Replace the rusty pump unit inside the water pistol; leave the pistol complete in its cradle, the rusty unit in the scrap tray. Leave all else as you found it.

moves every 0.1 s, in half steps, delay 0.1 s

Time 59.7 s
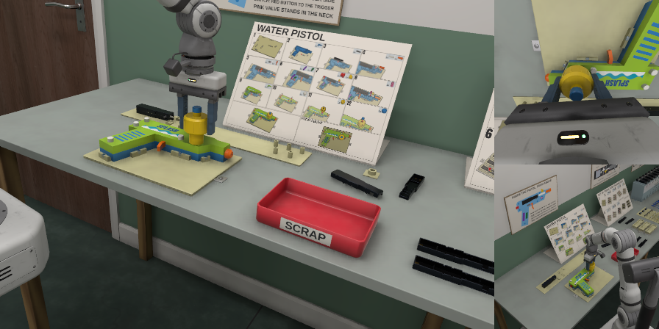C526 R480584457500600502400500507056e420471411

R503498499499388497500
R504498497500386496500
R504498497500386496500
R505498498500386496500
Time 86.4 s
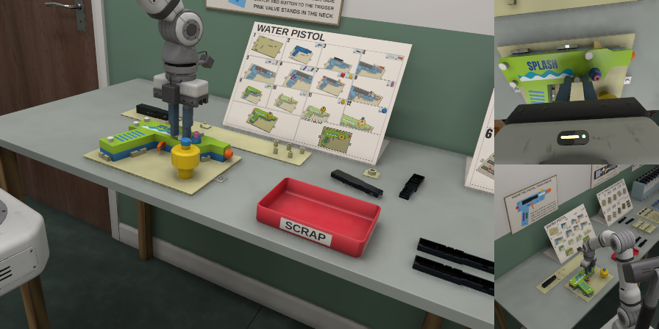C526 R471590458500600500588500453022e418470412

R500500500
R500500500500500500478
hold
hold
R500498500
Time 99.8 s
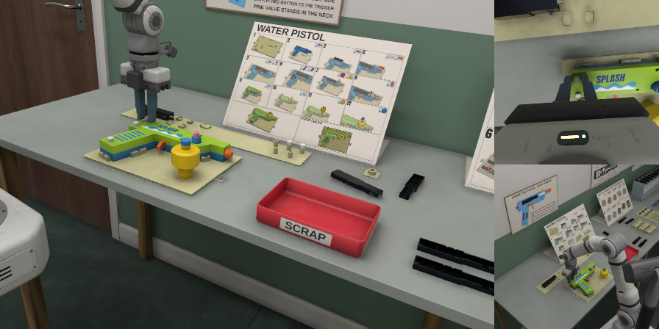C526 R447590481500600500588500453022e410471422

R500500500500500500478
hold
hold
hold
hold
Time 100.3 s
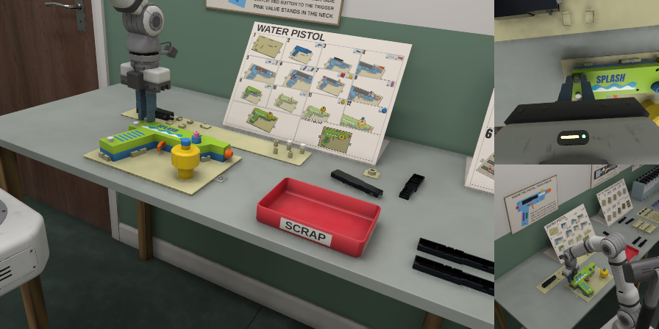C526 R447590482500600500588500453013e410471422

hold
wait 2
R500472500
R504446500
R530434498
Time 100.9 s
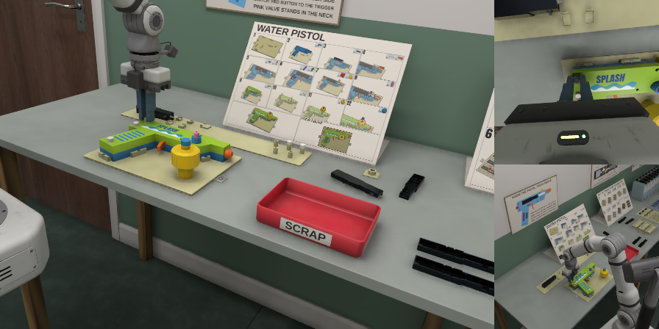C526 R447587482500600500588500453012e408470419

R563448497
R591472499
R606494498
R612508499
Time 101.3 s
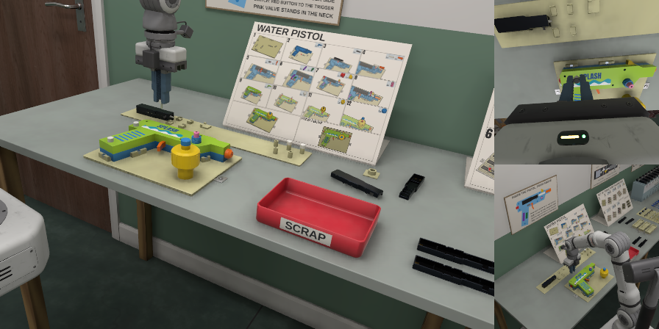C526 R464578481499600500588501453012e415472420

R614508500
R613506497
R613508497
R612508499
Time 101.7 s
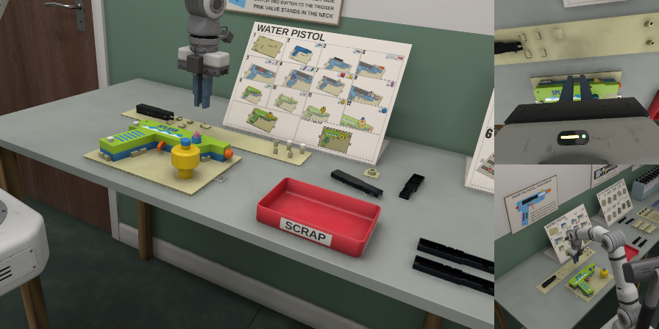C526 R486579481499600500588501453012e429479425

R612508499
R612506499
R612510499
R606520498
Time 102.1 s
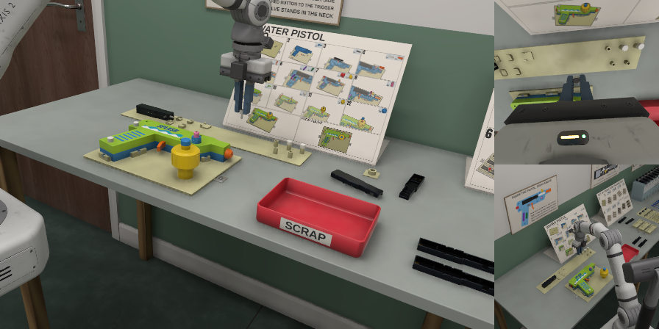C526 R510580481499600500588501453012e444491429

R592534497
R557544499
R520548501
R502540501
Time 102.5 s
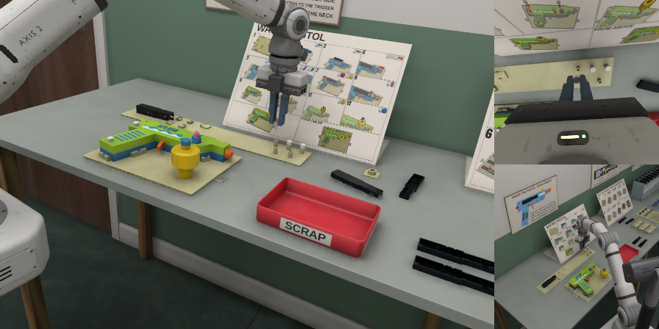C526 R527588481499600500588501453012e454502431

R498532499
R498520499
hold
hold
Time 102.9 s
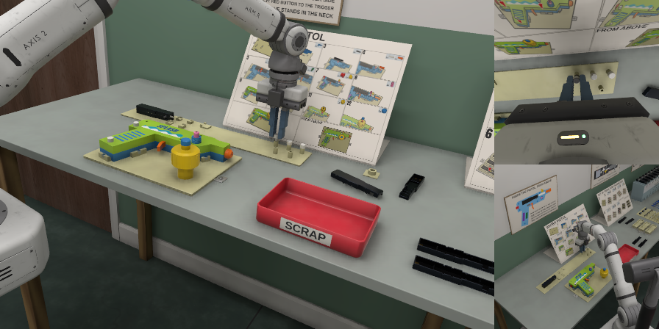C526 R526594481500600500588500453012e455503432

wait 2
R500506500
R500512500500500500510
R500512500
hold
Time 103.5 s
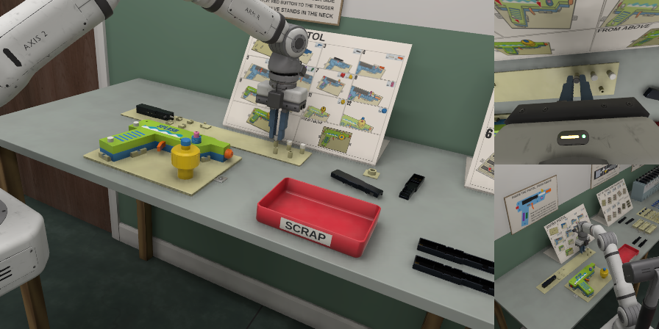C526 R527596481500600500588500453013e456504432

hold
R500494500
R500474500
R494452499
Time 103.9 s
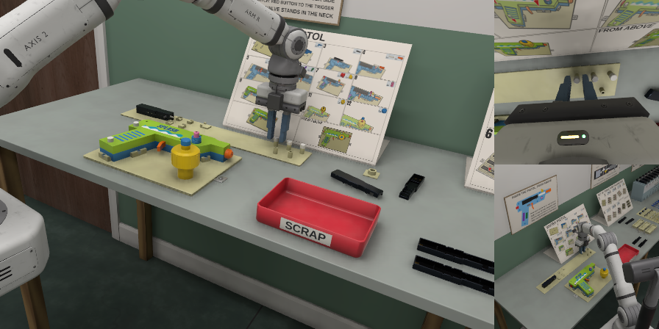C526 R526595481500600500588500453022e455503432

R465442497
R432448495
R407464491
R396482490
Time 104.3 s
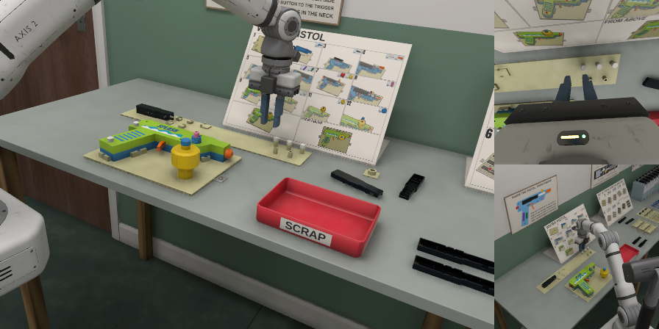C526 R517584480500600500588500453022e445491428

R394492491
R391492492
R392492490
R392492490
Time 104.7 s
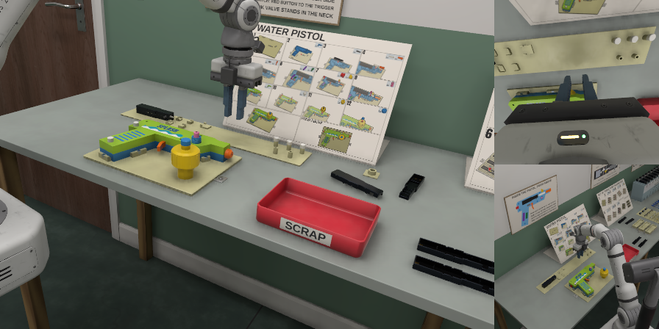C526 R493582478500600500588500453022e430479423

R394492491
R394492491
R394494491
R393492493
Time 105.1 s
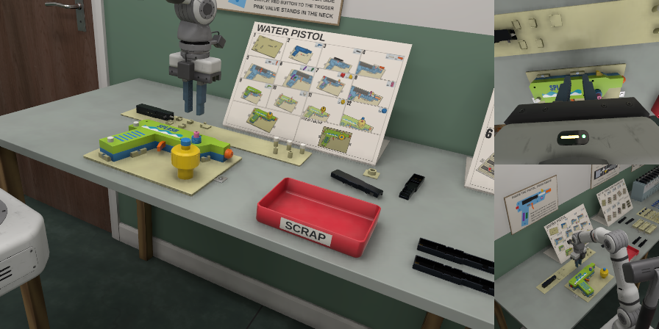C526 R470581476500600500588500453022e416471418

R391492492
R396496490
R416520491
R441544496
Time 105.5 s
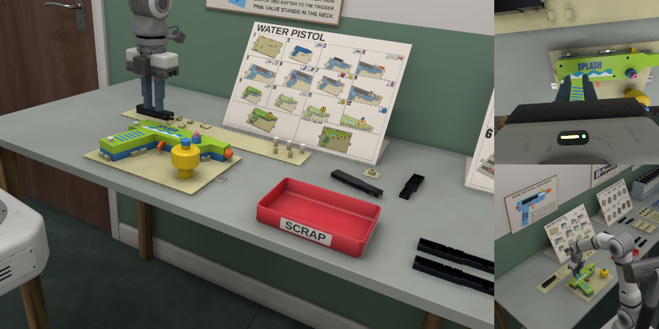C526 R448580473500600500588500453022e405467412

R470550500
R491540500
R501522498
R500508500
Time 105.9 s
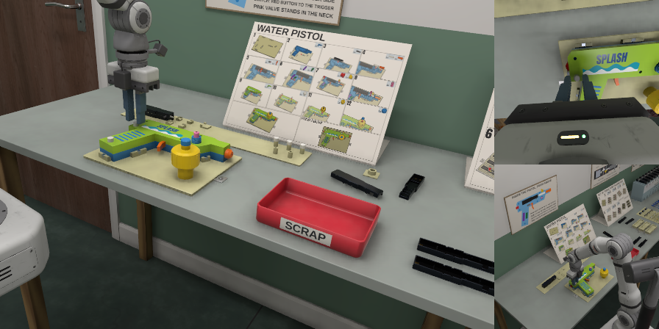C526 R442590473500600500588500453022e406468415

hold
R500500500500500500478
hold
hold
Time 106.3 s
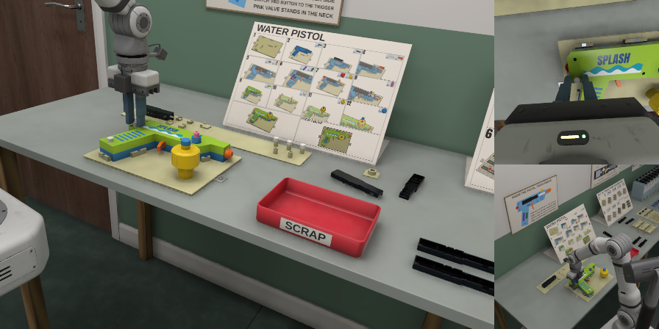C526 R442590473500600500588500453018e406468416

R500498500
hold
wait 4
R499496502
hold
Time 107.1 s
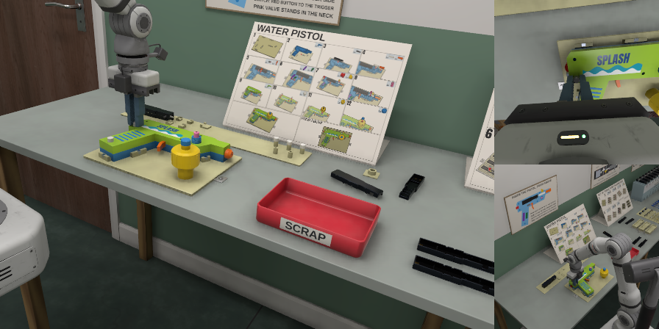C526 R442590473500600500588500453012e406468416

hold
R500474500
R505448498
R530438495
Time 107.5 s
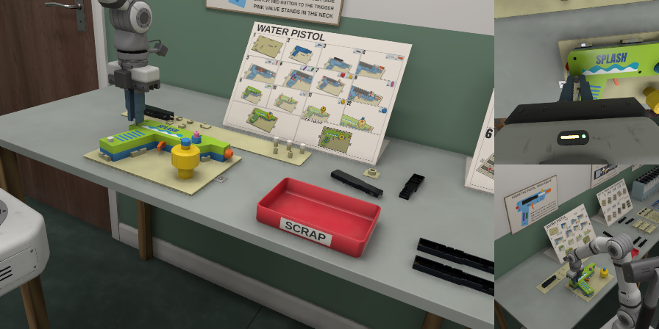C526 R442584473500600500588500453012e405467412

R562446495
R591472492
R605494490
R612506490
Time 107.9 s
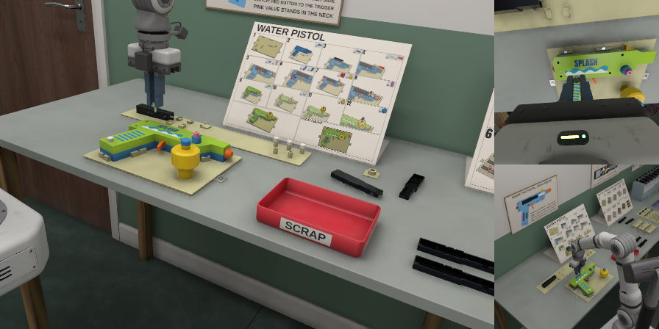C526 R463577471499600500588501453012e410468412

R614508491
R612508490
R612508490
R612506490
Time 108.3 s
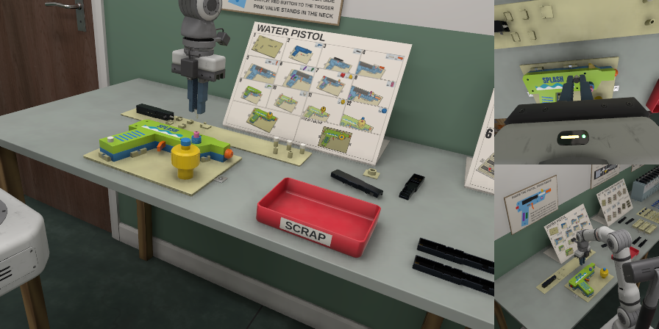C526 R487579469499600500588501453012e424474417

R612506490
R612506490
R612508490
R612508490
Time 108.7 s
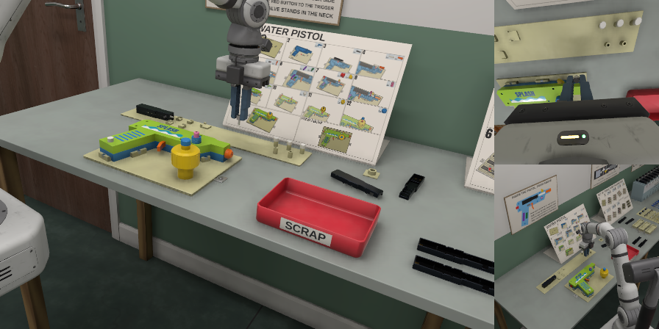C526 R509580468499600500588501453012e439483421

R611508491
R605518490
R592532493
R556544496
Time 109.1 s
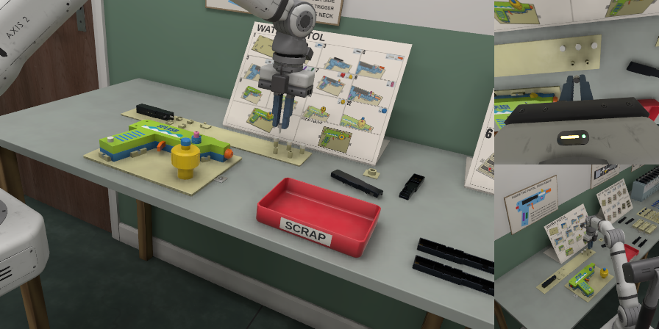C526 R531584466499600500588501453012e455497423

R522548498
R501540498
R498534499
R499520502
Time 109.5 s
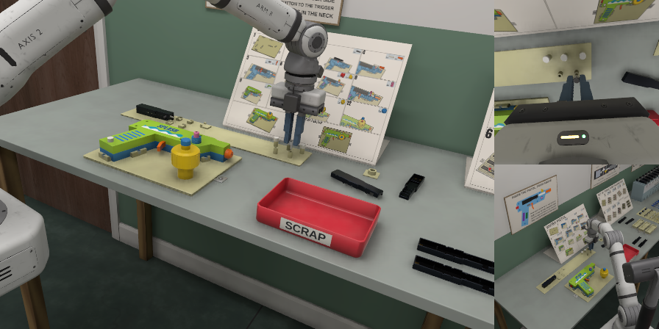C526 R534593466500600500588500453012e458501424

hold
hold
R499506502
R499512502500500500510
R499510502
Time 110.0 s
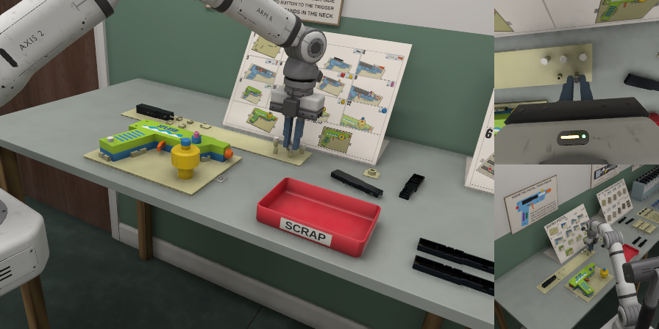C526 R534595466500600500588500453012e459502425

R499504502
hold
R501496498
R498474499
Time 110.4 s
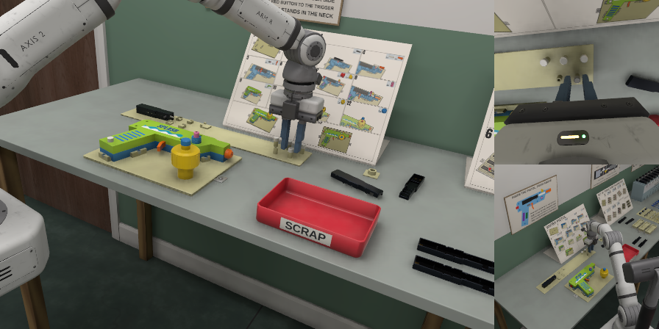C526 R534596466500600500588500453022e459502425

R492450498
R463440494
R430448487
R405466483
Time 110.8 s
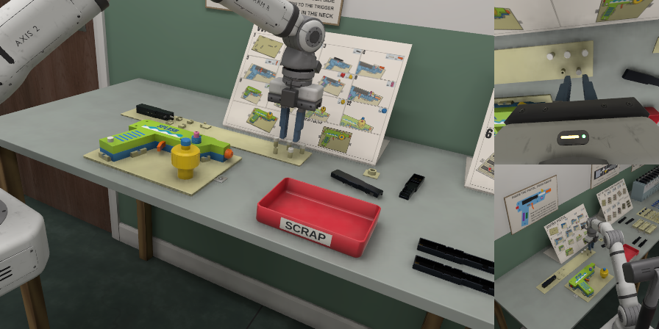C526 R526585465500600500588500453022e451493422

R394484482
R390494482
R390494482
R390492482
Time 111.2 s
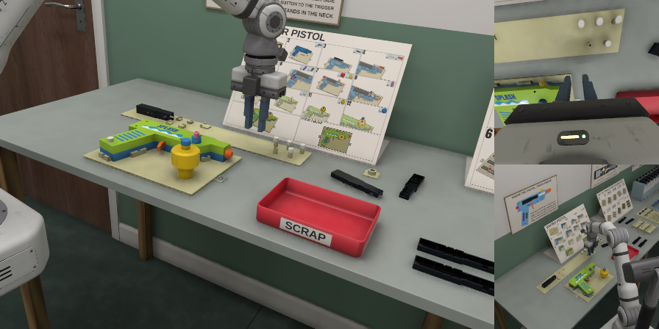C526 R506583461500600500588500453022e435479416

R391492480
R391494480
R390494482
R390494482
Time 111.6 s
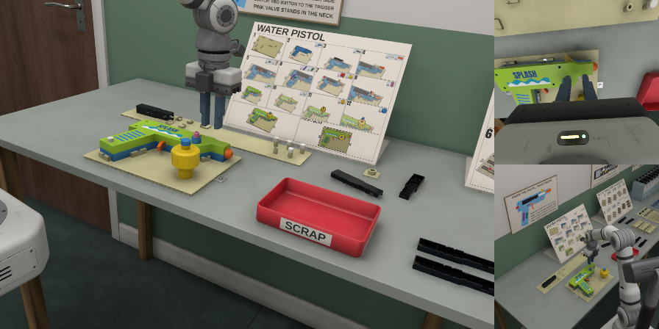C526 R482581457500600500588500453022e418470410

R390492482
R391492483
R391494483
R390494482
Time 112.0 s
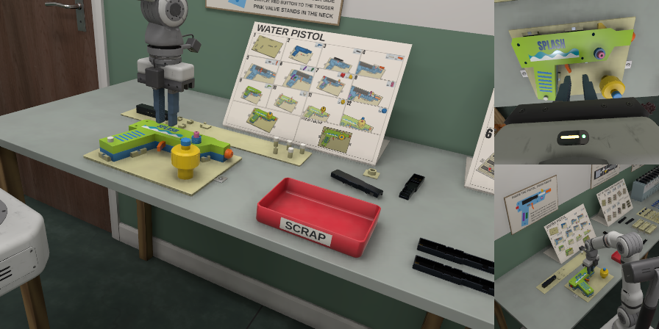C526 R458580452500600500588499453022e403464401

R394498482
R413518485
R437540491
R466548495
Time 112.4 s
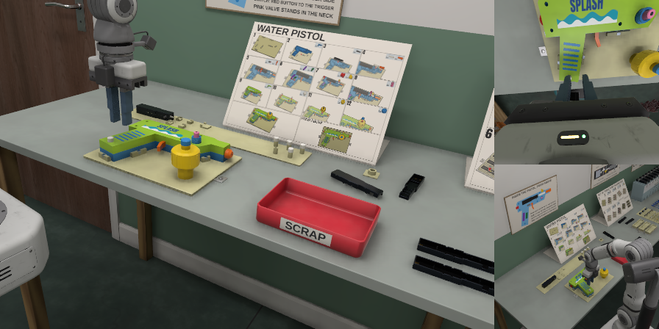C526 R437582448501600500588499453022e394463394

R488542498
R500524500
R500508500
R500500500
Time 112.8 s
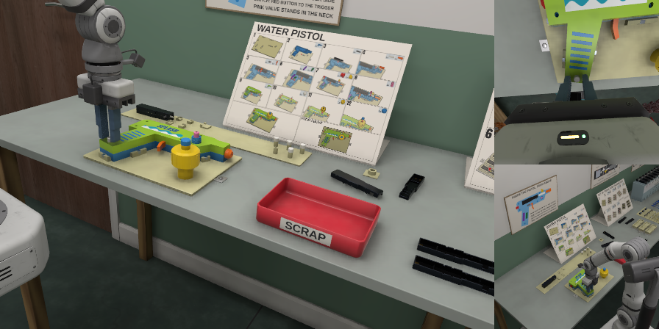C526 R435590448500600500588500453022e397463398

R500500500500500500478
hold
hold
hold
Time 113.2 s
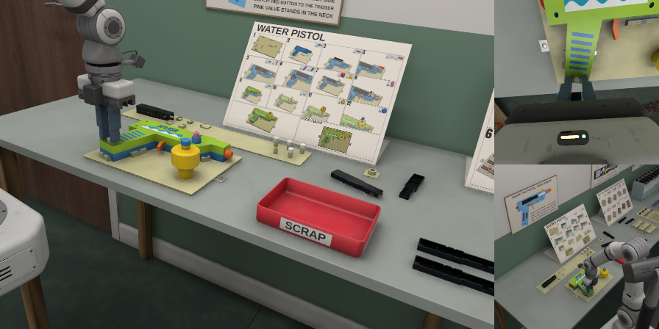C526 R435590448500600500588500453013e397463398

hold
hold
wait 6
R500478500
R504454500
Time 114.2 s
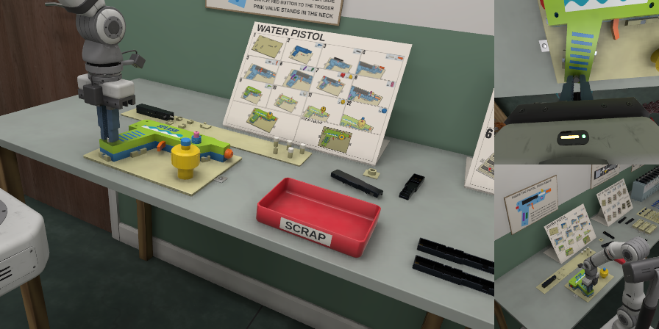C526 R435589448500600499588500453012e396463397

R525440504
R549442510
R575466517
R592492522500500500500
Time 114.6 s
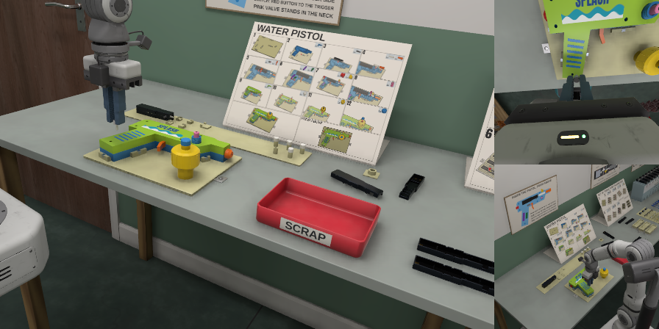C526 R442577450500600500588500453012e396463395

R602506525
R603506523
R601506523
R601506523
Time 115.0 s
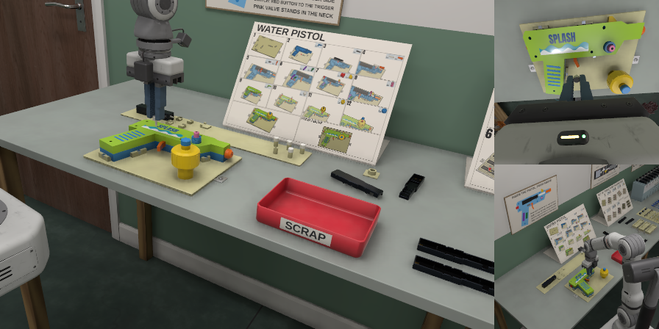C526 R466578456499600500588501453012e410466406

R602506525
R602506525
R600508524
R601506523
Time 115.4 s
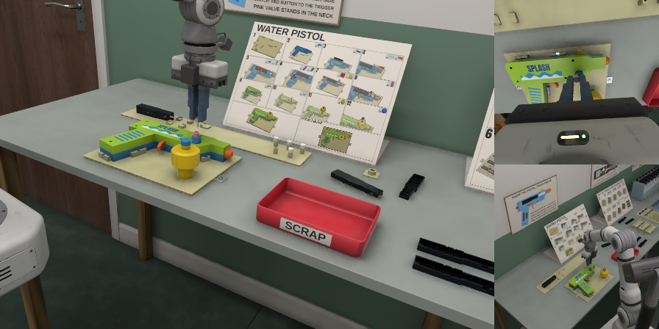C526 R485579460499600500588501453012e425473414

R601506523
R600506524
R600506524
R599508523
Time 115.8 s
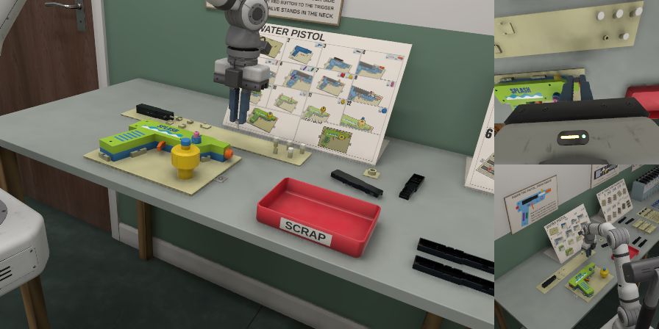C526 R507580466499600500588501453012e440484420

R589524520
R573540516
R540546510
R512542504
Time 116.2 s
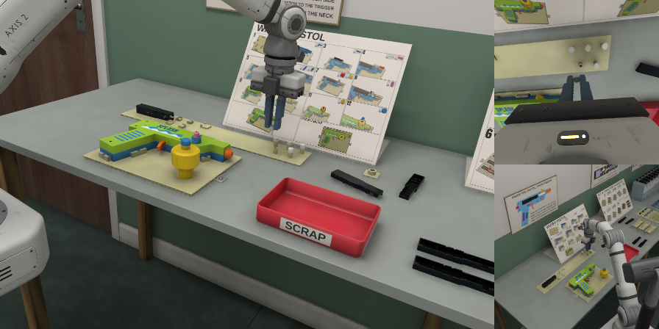C526 R525587470499600500588501453012e452495425

R498534499
R498528499
R500516500
R500506500
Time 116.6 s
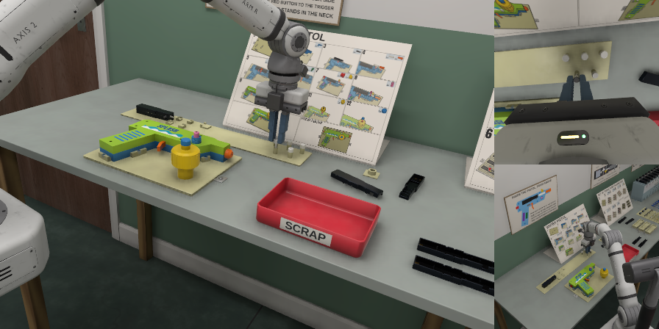C526 R525594470500600500588500453012e454497426

hold
hold
R500506500
R500512500500500500510
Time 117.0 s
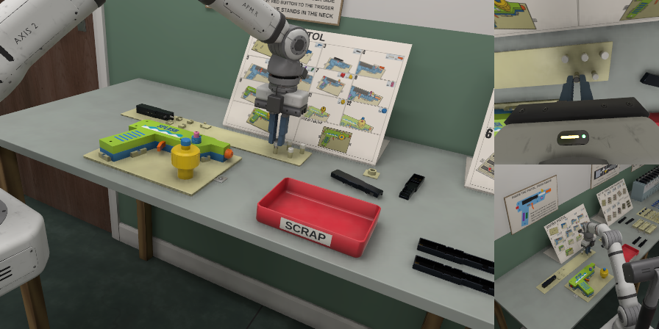C526 R526594470500600500588500453012e454498426

R499512502
hold
hold
R501494498
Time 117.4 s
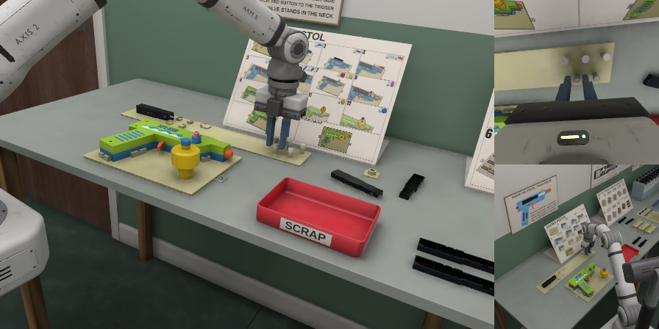C526 R525596470500600500588500453022e454498427

R501472498
R496446500500502500540
R471432498500520500540
R446434496500540500540
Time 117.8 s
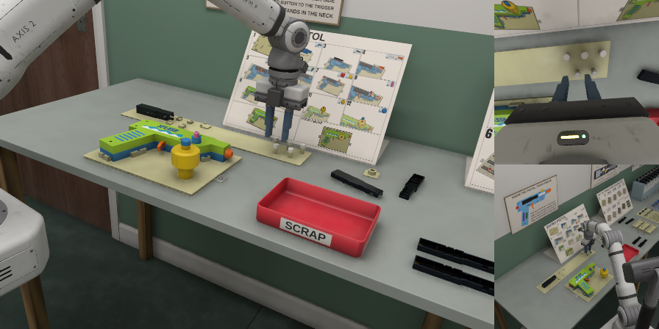C526 R523587470500600500585500448040e450493425

R416454491500560500540
R396476490500574500500
R388488490500582500500
R388488490499582502500
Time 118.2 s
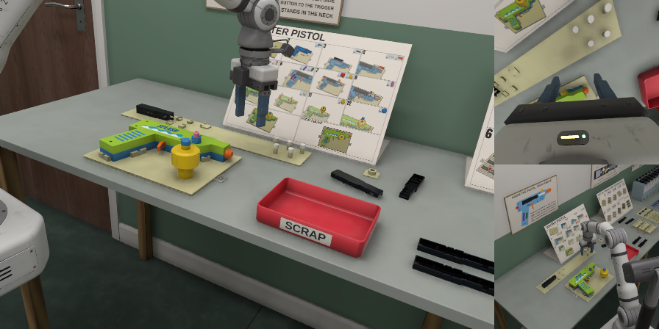C526 R502580468500600500548500412076e435480420

R389488491499582502500
R389488491500584500500
R391492492500584500500
R401502490501580503500
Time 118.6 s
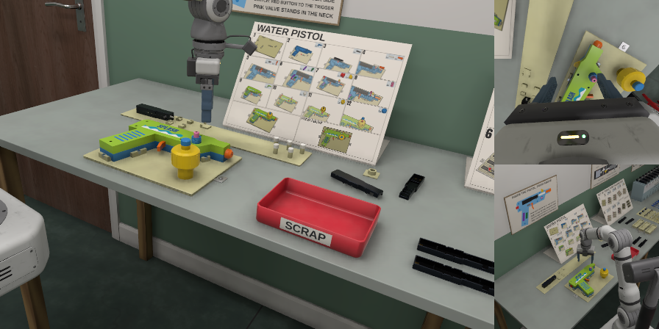C526 R478578466501600500488500401080e419471414

R435524495501566503500
R470542497499546502500
R493532501499524502500
R498512499
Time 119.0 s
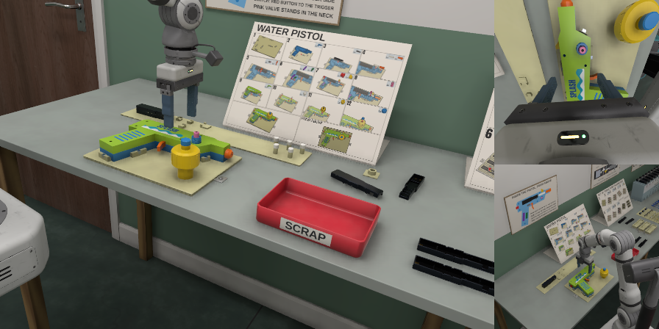C526 R469584465500600500454499411080e416470413

hold
hold
R502520501
R502538501
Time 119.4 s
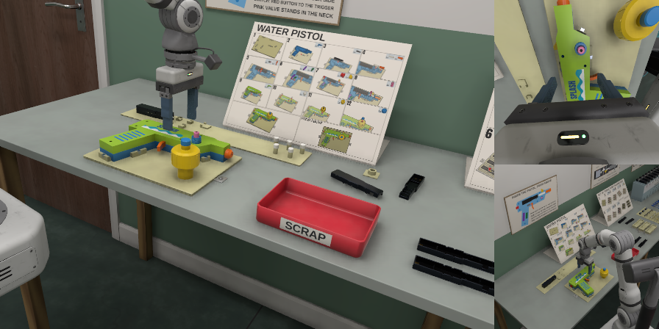C526 R469586465499600500454500411080e417470414

R502546501
R500542500
R498526499501500498500
hold
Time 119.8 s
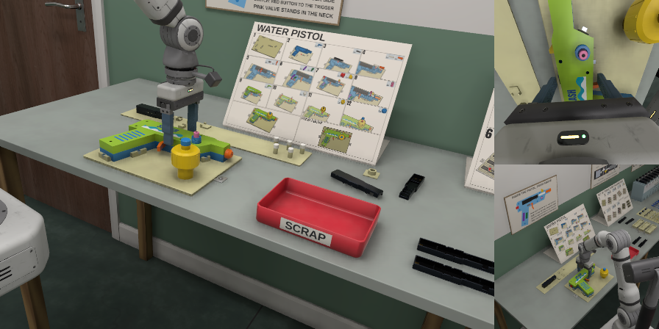C526 R470594465500600500454500411080e421473418

hold
R500500500500500500470
hold
hold
